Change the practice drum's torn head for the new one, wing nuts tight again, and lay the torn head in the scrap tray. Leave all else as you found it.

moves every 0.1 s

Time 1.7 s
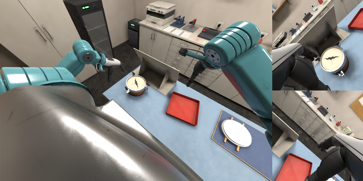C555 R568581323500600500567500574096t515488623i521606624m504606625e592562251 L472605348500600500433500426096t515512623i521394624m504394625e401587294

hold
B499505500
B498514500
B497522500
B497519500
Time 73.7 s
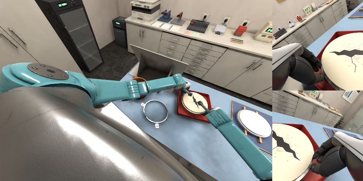C555 R614649304500597524595493529013t513534624i520562625m504562625e601589214 L591649343521597487428507431013t514466624i520438625m504438625e493595313

R497518503 L503518497
R497514503 L502514497
L502507497
R497502503 L502502496
hold
Ri501500500
hold
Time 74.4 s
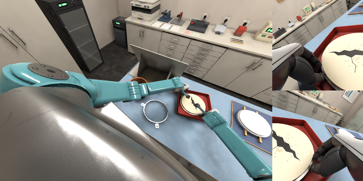C555 R614653304500597525595492529013t513534624i520562625m504561624e599591214 L591653343521597488428507431013t514466624i520438625m504438625e494596311

R499499501m500501501 L501501499i501500500m500499500
R501499497t502497501i501501500m500502501 L499501503t502504500i501498500m500498500
R502495495t502495501i500503500m500503501 L497496505t501505501i501497501m500497501
R502489496i500503500m500503500 L497489504t501505501m500496501
R503480497500499500500t500497500e511490494 L496480504499499499500i500498500
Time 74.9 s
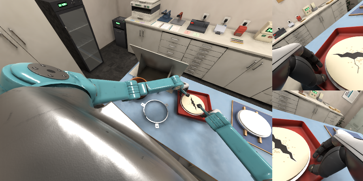C555 R614650303500597525595493530020t515529624i521565625m504564625e600591212 L590650345522597487428507431020t515471625i521435626m504435625e493595312

R505474497502497500500 L494474507499497498500
R509475506503491501500m500501500 L489475510499492498500
R511482523503484501500 L483482513498485497500
R512489534503481501500 L481490514498482497500
R509494534503483501500 L483495513499483497500e488508497
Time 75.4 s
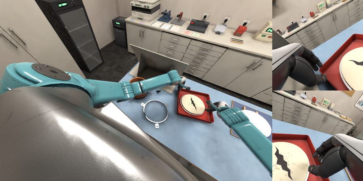C555 R619641312492595529586492550022t515528624i521565625m504565625e606584213 L583641351529595490445508417022t515472625i521435625m504435626e486599313

R507497523503488501500 L489497508499488498500
R503498511502494500500 L495499504500494499500
hold
hold
hold
hold
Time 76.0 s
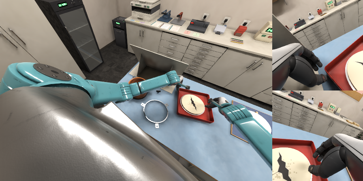C555 R620640317490595530582491556022t515528624i521565625m504565625e606582216 L581640352531595492452509413022t515472625i521435625m504435626e484600313

B502494498
B505483494
L502500499 B508470489
B511459485
B514450482
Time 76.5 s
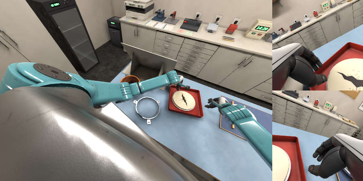C555 R620640317490595530582491556022t515528624i521565625m504565625e603582218 L581640352531595492452509413022t515472625i521435625m504435626e481600314

B516444480
R500501500 B516441479
B516440478
B516441479
B515445480
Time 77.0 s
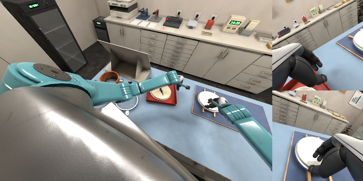C555 R620640317490595530582491556022t515528624i521565625m504565625e603582218 L581640352531595492452509413022t515472625i521435625m504435626e480600314

B513452482
B511461485
B508472490
B505483494
hold
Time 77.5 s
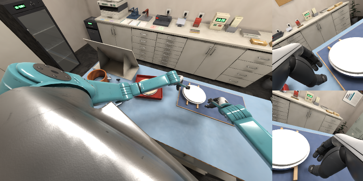C555 R620640317489595530582491556022t515528624i521565625m504565625e605582217 L581640352531595493452509413022t515472625i521435625m504435626e483600313

hold
hold
hold
hold
hold
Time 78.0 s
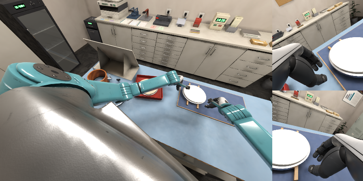C555 R620640317490595530582491556022t515528624i521565625m504565625e605582216 L581640352531595492452509413022t515472625i521435625m504435626e484600313

hold
R513502511t500501500i500499500m500499500 L513502511t500497500m500502500
R526505521t500503500i500498500 L527504522t500496499m500501499
R528507523t501514496i500491497m500495498 L530506523t501488497i500506499m500504499
R520510518t500502500i500498500m500499500 L522510517t500499500i500501500m500501500
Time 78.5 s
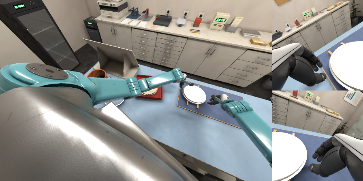C555 R629643324489595530582491556011t516536623i521560624m504563624e603581224 L590643360531595492451508413012t516465623i521437625m504437625e494593314

R510512510t501511497i500492498m500496499 L512512507t500493498i500504499m500503499
R502515505t499495502i500503502m500500501 L505514501t499505501i500500501m500500501
R499517502t500504499i500498499m500498499 L502517499
R497517502t499493502i500505501m500501501 L503517498
R494512505 L507511494e511491499
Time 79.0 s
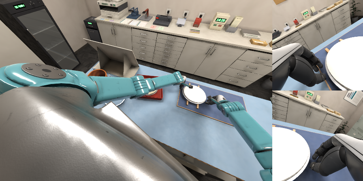C555 R629651326490595530582491556011t515535623i521560625m504562625e597582231 L593651360531595492451509413015t515468624i521438626m504437626e502588312

R491505509i500503501 L510504491e511490500
R493500507 L507500495
R496499504
Rt502498500 Lt502501501
hold
Rt503498501 Lt503501501
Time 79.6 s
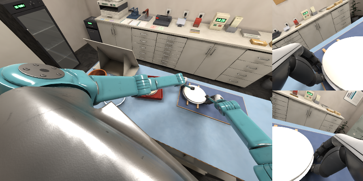C555 R628651328490595530582491556015t513532624i521562625m504562625e595582234 L595651359531595493452509413016t513468624i521438626m504437626e505585313

R496497503t503498501 L502498497
R496493503 L503494497i501500499
R496486503501500501500t504498501 L503486498500502499500t504501500e493500507
R495478502501502501500i501500501 L503477499500503499500e490499512
R486473500500504501500t504497501 L497473499499505499500e481503516
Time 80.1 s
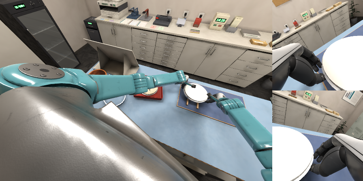C555 R628645328491595530584491554015t514532624i521562626m504562625e598582231 L595645359531595492450509414015t514468624i521437625m504437626e502586316

R471473497500506500500e511499486 L486473498499507500500t504502500
R454475494500508500500t504497500i501501500e506504487 L472475498499510500500i500501500
R440479492501510501500e498510493 L460479497499512499500e448516519
R433482491501511501500t505498500e489513500 L454482496499513499500t505502501
R430484491500511501500e483513508 L452483495499513499500
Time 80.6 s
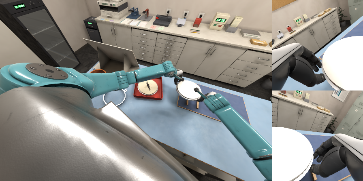C555 R603634323496595532592491538016t514532624i522562626m504562625e599585226 L576634360529595487436509424016t514468624i521437625m504437626e479592326

R430484492500511501500i500501500e478513516 L453484495499513500500t505502501
R431484492500511500500t505497501e473512520 L454485495499513500500i501501501
R436484493500510500500e471510522 L458485495499512500500
R444486494500509501500e470508522 L463486494499511499500t505503501i501502500
R454489496500508501500e473506519 L470490493499509500500t506503501i500502500
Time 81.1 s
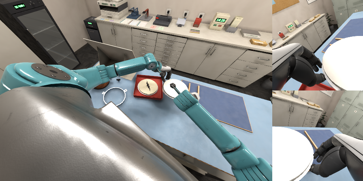C555 R573627318502595531598491520016t514531624i521562625m504562625e587590234 L553627359526595482422510438016t515469624i521438626m504437626e454589333

R463491498501506500500e476504516 L477492494498508500500
R474493500501504500500t506497501e483502512 L485494494
R486496501 L494497495499503499500i500501499
hold
hold
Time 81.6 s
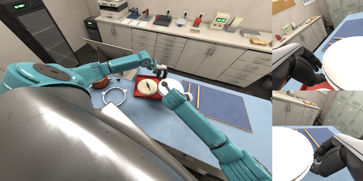C555 R565625317504595532598491515016t514532624i521562625m504562625e580591239 L547625359525595481419509442016t514469624i521438625m504437626e446586334

Rt507497501 L502500494499501500500
hold
hold
Lt507501501
Li501500500
Rt508496501 L502500495
Lt507502500
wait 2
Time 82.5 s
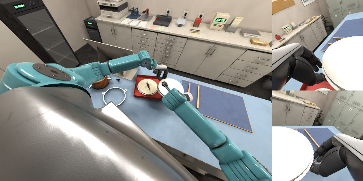C555 R565625317504595531598491515016t515532624i521562625m504562625e580591239 L547625359525595480419509442016t515468624i521437625m504437626e446586334

hold
Rt508496501 Li500502499 B500502502
B499503505
Ri501500500 B499504508
B499506511
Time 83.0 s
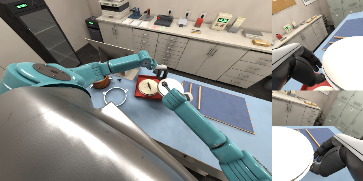C555 R565625317504595531598491515016t515531624i521562625m504562625e580591239 L547625359525595480419509442016t515469624i521438625m504437626e446586334

Li501501500 B499507512
Rt508496501 B499507514
Ri500501500 Lt508502501 B499508515
Li500502500 B499509516
B498509516
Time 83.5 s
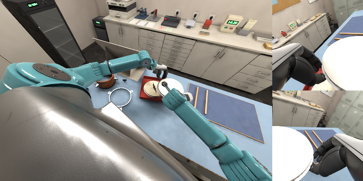C555 R565625317504595531598491515016t515531625i521562625m504562625e580591239 L547624359525595480419509442016t515468624i522437625m504437626e446586334

Ri500501500 B498509517
B499509516
B499508515
B499507514
Rt509497501 B499506512
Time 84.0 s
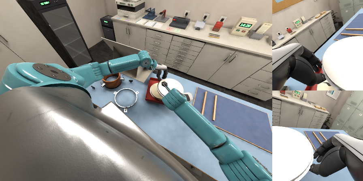C555 R565625317504595531598491515016t515531625i521562625m504562625e580591239 L547625359525595480419509442016t515469625i521438625m504437626e446586334

B499506510
Lt508502500 B499504508
Rt509496500i500501501 Li500501500 B499503505
L503500494
B500501501
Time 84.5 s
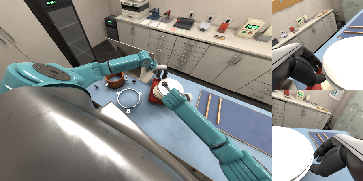C555 R565625317504595531598491515016t515532624i521563626m504562625e580591239 L547624359525595480419509442016t515469624i521438626m504437626e446586334

B500501503
B500503506
Lt508503501 B500504508
B499506510
B499507512
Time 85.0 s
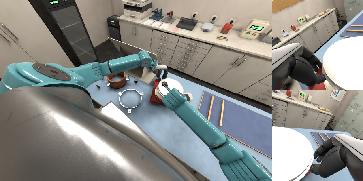C555 R565625317504595531598491515016t515531624i521562626m504562625e580591239 L547625359525595480419509442016t515469624i521438626m504437626e446586334

B499507514
Ri501500500 B498508515
B498509516
Rt509497502 B499509516
B499509516
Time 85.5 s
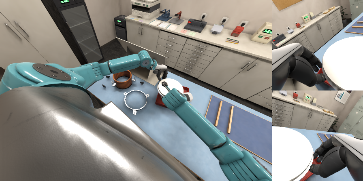C555 R565625317504595531598491515016t515531624i521562626m504562625e580591239 L547624359525595480419509442016t515469624i521438626m504437626e446586334

B498509516
B498508516
B499508515
Rt509497500 Li501501499 B499507513
Ri500500499 B499506511
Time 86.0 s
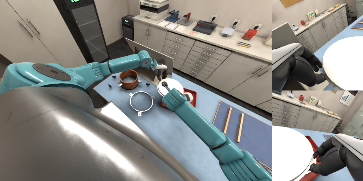C555 R565625317504595531598491515016t515531625i522562626m504562625e580591239 L547625359525595480419509442016t515469624i521438625m504437626e446586334

B499505509
B500504507
Ri499500500 Lt508502500i500501500 B500502505
hold
Ri500500501 B499503505
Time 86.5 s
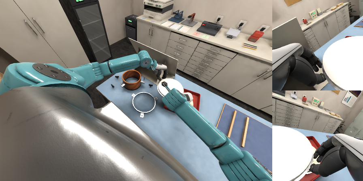C555 R565625317504595531598491515016t515531624i521562625m504562625e580591239 L547625359525595480419509442016t515469624i521437625m504437626e446586334

B499506510
Rt509497500 B499506511
Li500502500
B500501502
B500501502
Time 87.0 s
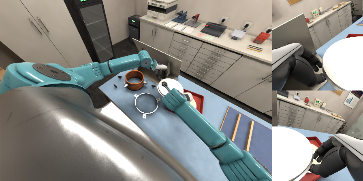C555 R565625317504595531598491515016t515531624i521562626m504562625e580591239 L547624359525595480419509442016t515469624i521438625m504437626e446586334

B501502504
Lt509502502 B501504506
Li500501500 B501505508
Lt509502501 B501505510
B501506511
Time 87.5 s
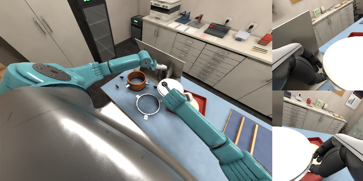C555 R565625317504595531598491515016t515531624i521562626m504562625e580591239 L547625359525595480419509442016t515468625i521438626m504437626e446586334

Rt509497501 B501507512
Li500502499 B501508513
B501508514
B502508515
B502509516
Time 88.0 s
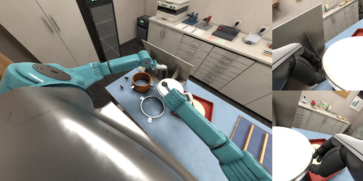C555 R565625317504595531598491515016t515531624i521562626m504562625e580591239 L547624359525595480419509442016t515469625i521438625m504437626e446586334

B502509517
Rt509498501i501500499 B501509517
B501510517
B502510517
Li500501500 B502510517
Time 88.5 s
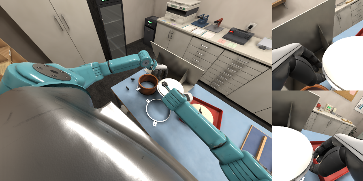C555 R565625317504595531598491515016t515532624i522563625m504562625e580591239 L547624359525595480419509442016t515469625i521438625m504437626e446586334

B502509517
Rt508497501i500500501 Lt508502500 B501509517
B501509517
B502509516
Ri500499500 B502508514
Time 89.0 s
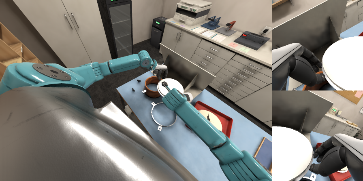C555 R565625317504595531598491515016t515532625i521563626m504562625e580591239 L547624359525595480419509442016t515469624i521438625m504437626e446586334

B501508513
B501507512
Rt507497501i500499500 B501506511
B501505510
B501505509
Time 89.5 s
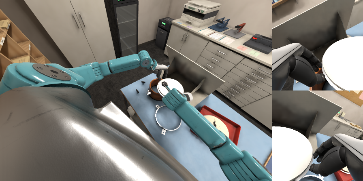C555 R565625317504595531598491515016t515531625i521562626m504562625e580591239 L547625359525595480419509442016t515469624i521438625m504437626e446586334

Rt507497500 B501504507
Ri500499499 Lt507502501 B501503505
Li501501500 B500502504
hold
B500501502
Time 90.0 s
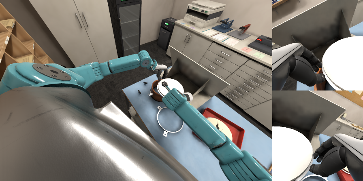C555 R565625317504595531598491515016t515531624i521562625m504562625e580591239 L547625359525595480419509442016t515469624i521438626m504437626e446586334

Li500501499 B501502504
B501504508
Rt507498501 B501507511
B501508514
B501508515
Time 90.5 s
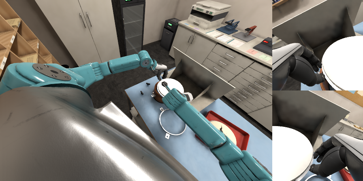C555 R565625317504595531598491515016t514531624i521562625m504562625e580591239 L547625359525595480419509442016t515469624i521438625m504437626e446586334

Ri500500501 Lt507502500i500501500 B502508513
B501506510
Rt507498500 B501503507
hold
Lt506502501
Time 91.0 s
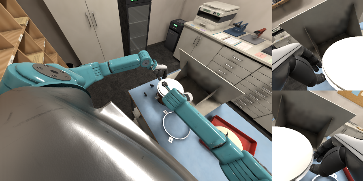C555 R565625317504595531598491515016t515531624i521562626m504562625e580591239 L547624359525595480419509442016t515469624i521438625m504437626e446586334

hold
Ri501500499
hold
hold
Li501501501
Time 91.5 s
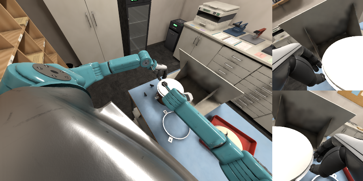C555 R565625317504595531598491515016t515531624i521563625m504562625e580591239 L547625359525595480419509442016t515469624i521438625m504437626e446586334

Rt506498501
Rt502503500i500498500m500498500
Rt502508498i499495499m500497499
Rt502511497i499493498m500496498 Li500501499
R500504505t502507498i500493498m500498499 L504505497
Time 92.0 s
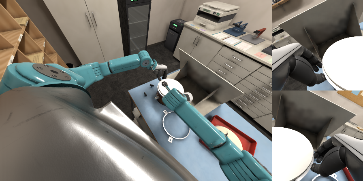C555 R565625317504595531598491515010t513536623i520563625m504560624e580591239 L547625359525595480419509442016t515469625i521438626m504437626e446586334

R504510509t503502500i501495499m500501500 L507512501
R506515511t502498501i501497500 L510515504
R506515512t502497501i501498500 L511515505
R503510509t502497501m500501501 L508511502
R499504505t502497501 Lt505500501
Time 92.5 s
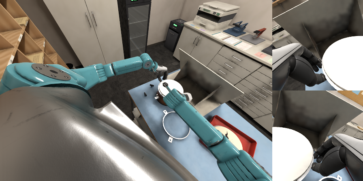C555 R568631320504595531598491515010t513537623i521562626m504561625e579592239 L550631362525595480419509442017t515469625i521438625m504437626e450587333

Rt502497501i500499499m500501500 Lt505500501
Rt502497501 Lt505500500
Rt502497501i500499500
R497500503t502496501 L502501496i500499500
R497504503i501499500 L501505496
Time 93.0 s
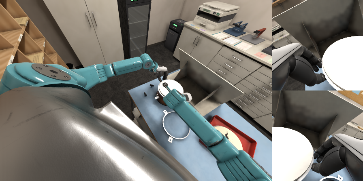C555 R568632321504595531598491515011t513536623i520562625m504561625e579592239 L550631363525595480419509442016t515469624i521438625m504437626e451588333

R496508503 L501509496
R496510503 L501511496t505500500
R497509503 L502510496i500501500
R497508502 L503509496
R497507502 L503508495
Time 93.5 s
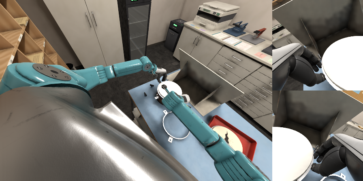C555 R568636321504595531598491515012t513535623i521562625m504562625e577594238 L550636363525595480419509442016t515468624i521437625m504437626e451589332

R498507502 L502507495t504501500
R498505503 L502506496
L502504496i501501500
R497500502
hold
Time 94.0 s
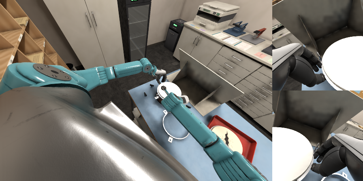C555 R568639321504595532598491515012t513535623i521562625m504562625e576594238 L550639363525595480419509442016t515469624i521438626m504437626e451590332

Lt505501501
Lt505502501i500499500m500499500
R500499498t502497501i501500500m500501501 L500500500t505505501i500497500m500497500
R502499492t502495501i500501500m500502501 L498500506
R503494491t502494501i500503500m500503500e510499495 L497494507t504505500
R503487494m500503500 L497486505t501503500
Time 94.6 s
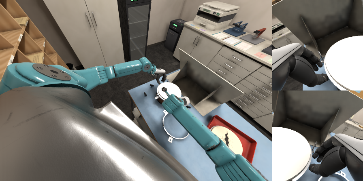C555 R568638318504595532598491515017t515531624i521563625m504563625e579595236 L549638364525595479419509442023t519473625i521435626m504435626e451589332

R501481497 L498480504t497499500
R501479496 L498478504t496498500
R502480497 L499480503
R501482499 L499482501
R500488500 L500488500
